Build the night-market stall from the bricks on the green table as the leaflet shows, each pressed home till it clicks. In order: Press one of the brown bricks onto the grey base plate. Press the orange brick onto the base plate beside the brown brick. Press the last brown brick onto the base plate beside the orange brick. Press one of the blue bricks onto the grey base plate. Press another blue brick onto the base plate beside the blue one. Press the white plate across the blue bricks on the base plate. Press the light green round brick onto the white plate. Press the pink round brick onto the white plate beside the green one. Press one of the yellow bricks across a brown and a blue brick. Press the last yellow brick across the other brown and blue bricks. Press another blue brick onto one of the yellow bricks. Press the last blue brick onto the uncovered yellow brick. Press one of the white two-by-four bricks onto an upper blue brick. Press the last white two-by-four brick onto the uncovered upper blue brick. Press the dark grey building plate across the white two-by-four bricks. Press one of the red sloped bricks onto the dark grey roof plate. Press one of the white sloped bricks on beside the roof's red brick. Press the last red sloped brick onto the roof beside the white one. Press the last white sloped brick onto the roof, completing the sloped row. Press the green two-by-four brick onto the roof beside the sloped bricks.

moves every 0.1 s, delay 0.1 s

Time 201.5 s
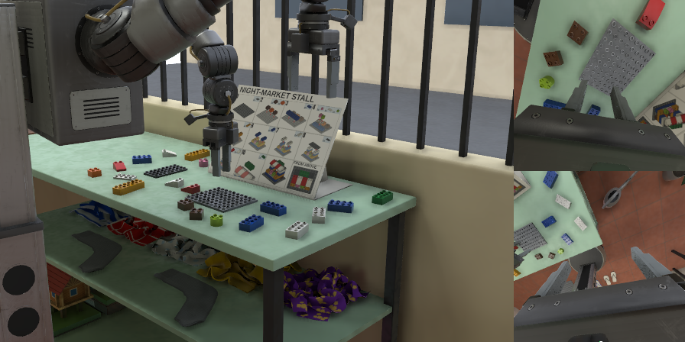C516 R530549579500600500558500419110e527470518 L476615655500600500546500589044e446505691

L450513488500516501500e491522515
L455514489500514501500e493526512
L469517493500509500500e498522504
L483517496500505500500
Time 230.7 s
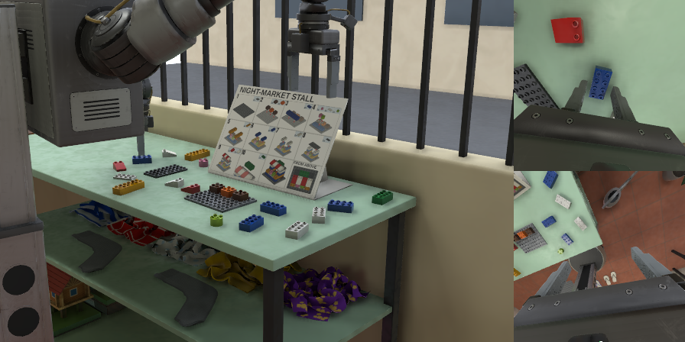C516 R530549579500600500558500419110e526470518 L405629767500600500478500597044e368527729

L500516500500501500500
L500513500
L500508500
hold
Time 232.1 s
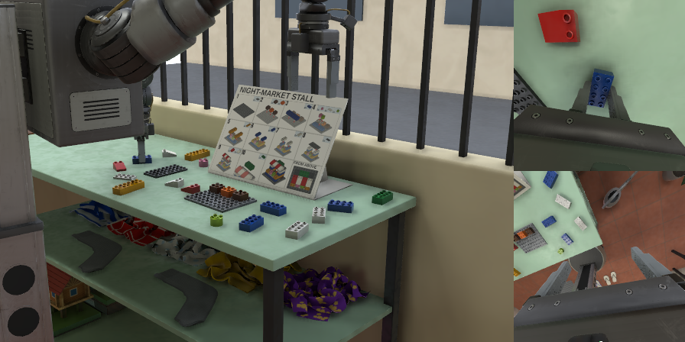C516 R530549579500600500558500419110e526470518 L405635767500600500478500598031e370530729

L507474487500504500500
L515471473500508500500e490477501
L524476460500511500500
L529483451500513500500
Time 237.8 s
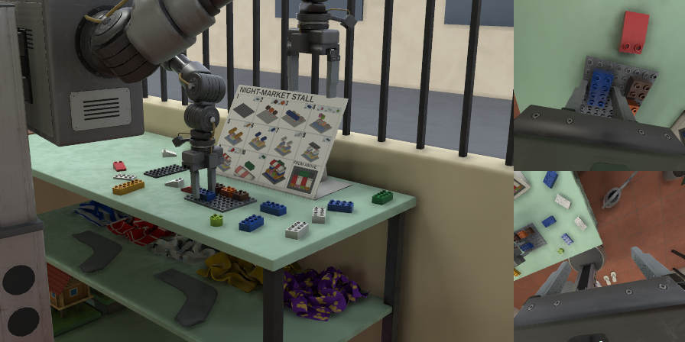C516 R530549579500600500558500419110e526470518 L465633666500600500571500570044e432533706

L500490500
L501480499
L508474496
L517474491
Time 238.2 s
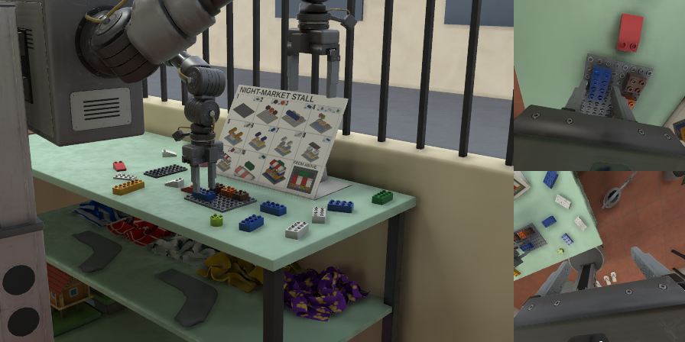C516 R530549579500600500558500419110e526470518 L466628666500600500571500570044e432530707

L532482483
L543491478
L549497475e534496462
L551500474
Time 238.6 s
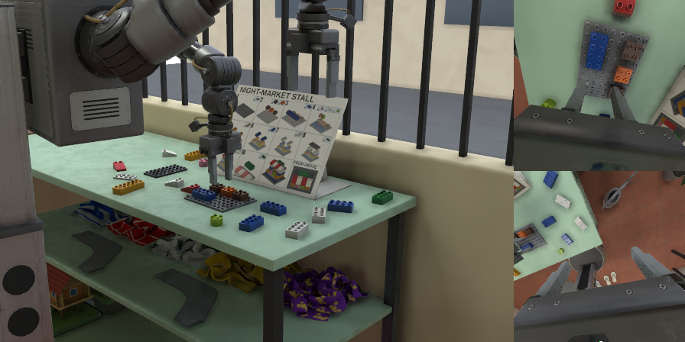C516 R530549579500600500558500419110e526470518 L483621657500600500571500570044e444524695

L550501474
L549501474500499500500
L547503475
L542506477
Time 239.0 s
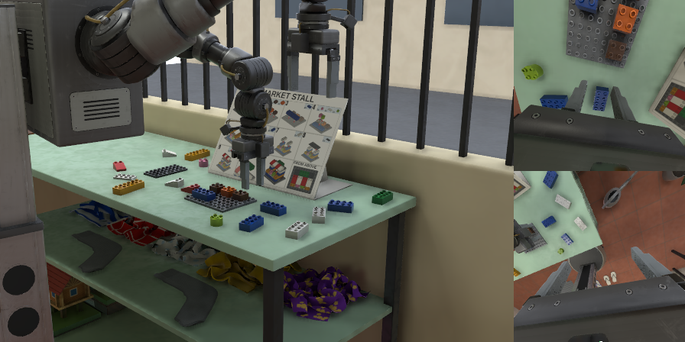C516 R530549579500600500558500419110e526470518 L504622647499600500571501571044e457527674

L529510485
L517512492
L507509498
L501503501500500499500
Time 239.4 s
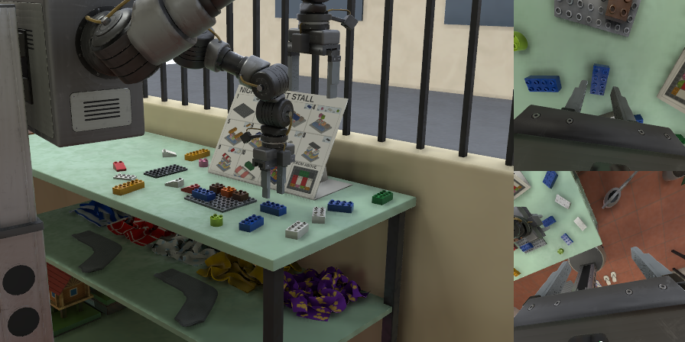C516 R530549579500600500558500419110e526470518 L513626642499600500571501571044e461531661

L499501501
hold
hold
hold
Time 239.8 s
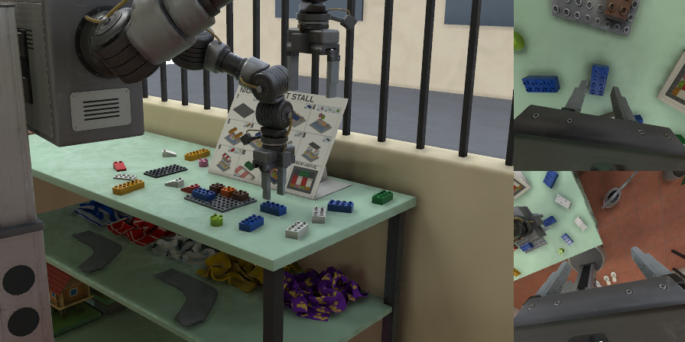C516 R530549579500600500558500419110e526470518 L513626642500600500571500571044e461531662

hold
L499501500
hold
hold
hold
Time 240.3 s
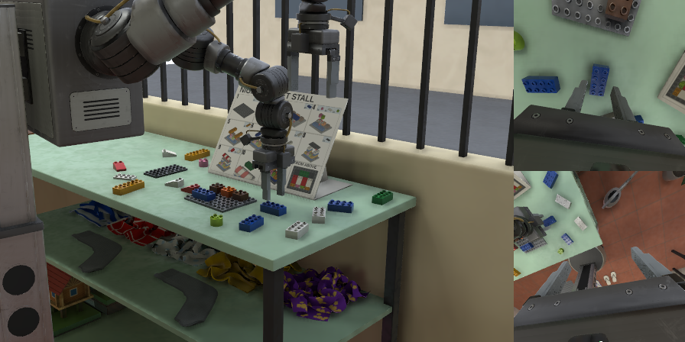C516 R530549579500600500558500419110e526470518 L512626642500600500571500571044e461531662

L499506499500496500500
L499513499500493500500
L499517499
L500517500
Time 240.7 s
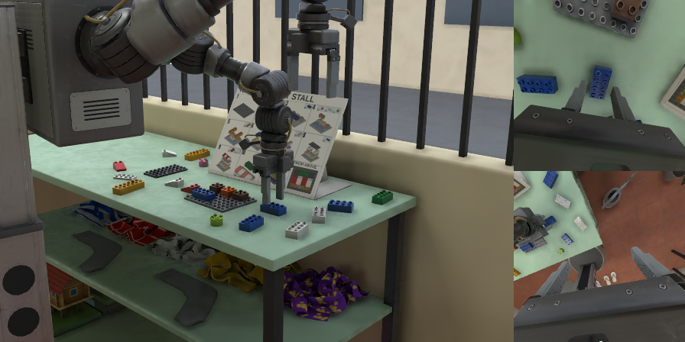C516 R530549579500600500558500419110e526470518 L512630642500600500566500575044e461533661

L500514500
L500508500
hold
hold
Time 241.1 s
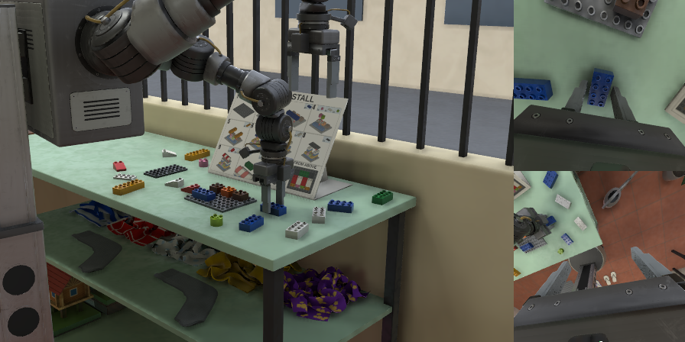C516 R530549579500600500558500419110e526470518 L512635642500600500566500575044e460538659

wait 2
L500500500500500500460
L500500500500500500460
L499500500500500500460
hold
L500500500500500500469
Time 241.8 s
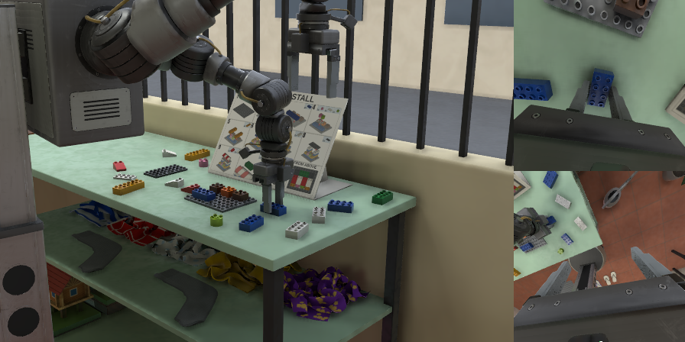C516 R530549579500600500558500419110e526470518 L512635642500600500566500575031e460538659

hold
L500498500
L498488501
L493477503e498479518
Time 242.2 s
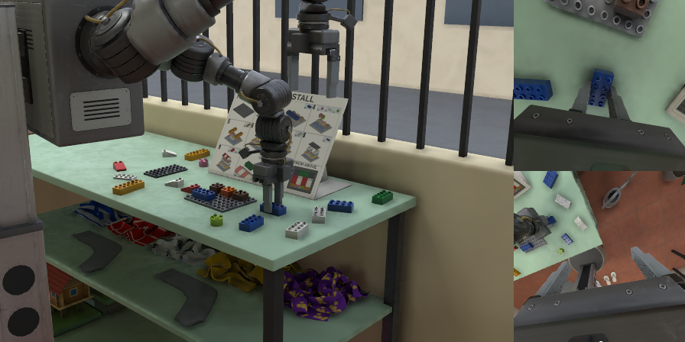C516 R530549579500600500558500419110e526470518 L512634642500600500566500575031e460536660

L479474508500501500500
L464476513500502500500
L451483518499502500500
L443490522499503500500
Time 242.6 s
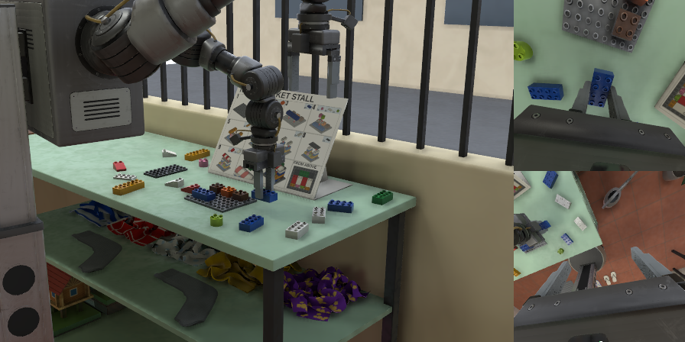C516 R530549579500600500558500419110e526470518 L504625644500600500567499574031e457529673

L443495521500503501500
L449499518500503501500e474497537
L466507512e483502522
L482514506e491508510
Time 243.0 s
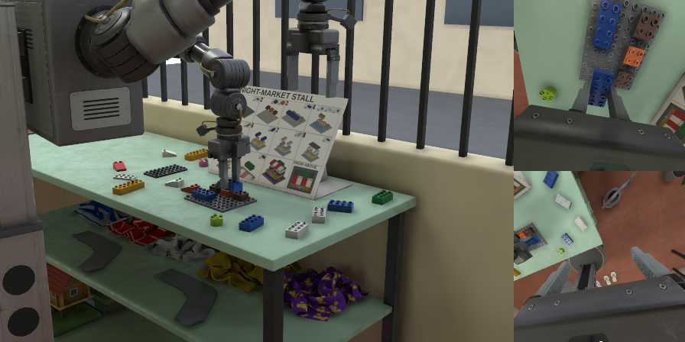C516 R530549579500600500558500419110e527470518 L482622653501600500570499571031e445527693

L494511502
L499504501
hold
hold
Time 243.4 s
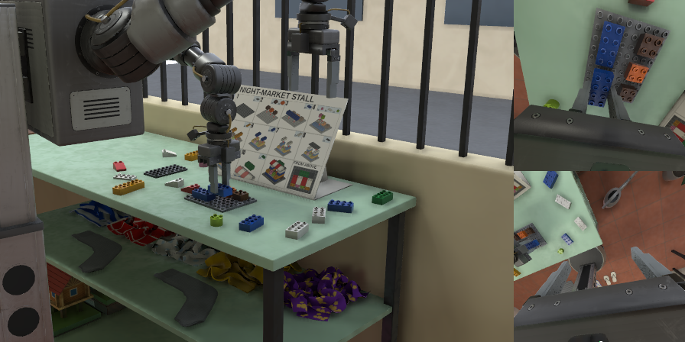C516 R530549579500600500558500419110e527470518 L477626655500600500571500571031e442529696

L499505500500501500500
L499511500
L499513501
L499510501
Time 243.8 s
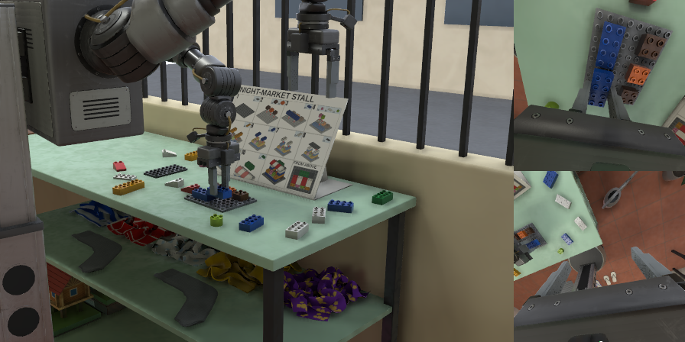C516 R530549579500600500558500419110e527470518 L477628655500600500571500570031e442530696

L499507501
L499505500
L499504500
L500504500
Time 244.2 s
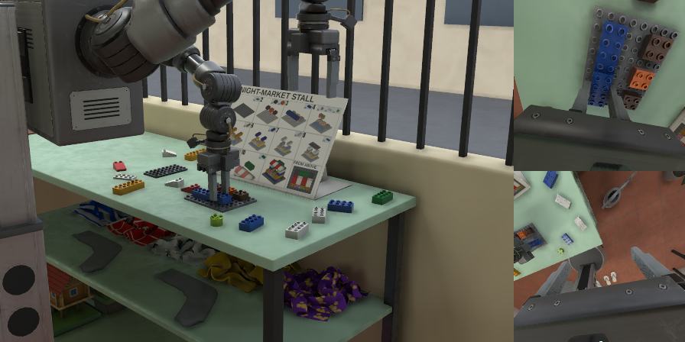C516 R530549579500600500558500419110e527470518 L476632655500600500571500570031e442533696

L500508500
L499512500
L499517500
L499519500
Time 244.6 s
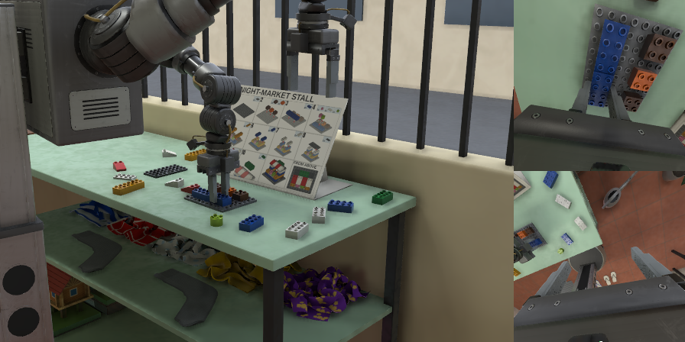C516 R530549579500600500558500419110e527470518 L476633655500600500571500570031e442534695

L499517500
L499516500
L499508500
L499500500
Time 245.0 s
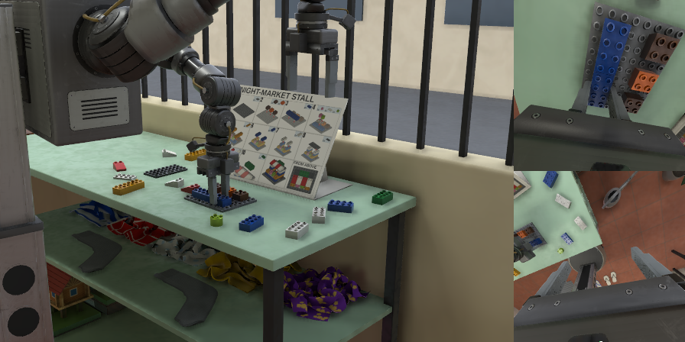C516 R529549579500600500558500419110e527470518 L476634655501600500571499570031e442535695

L499499500
hold
hold
hold
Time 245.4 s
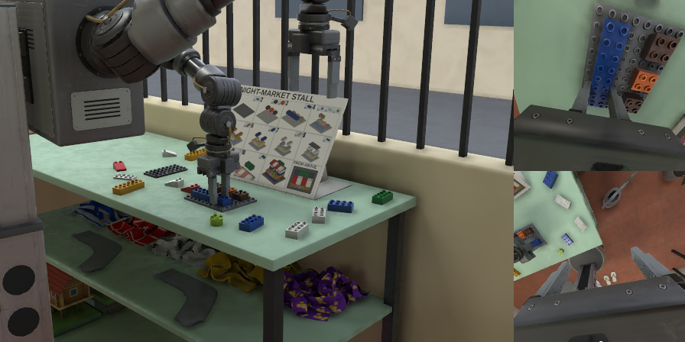C516 R530549579500600500558500419110e526470518 L476634655500600500571500570031e442535696

hold
L501499501
L501498501
L501498501
